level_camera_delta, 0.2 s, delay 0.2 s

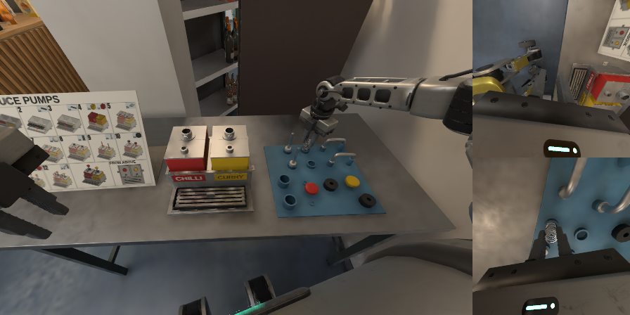R 272 452 476, 0 100 0, 54 0 -84, 21. L -261 236 93, 0 100 0, 10 0 100, 22. Base. Head -17 49. Camera 1267, 0 75 66, 100 0 0

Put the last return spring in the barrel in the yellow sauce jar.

R496455499500500500479
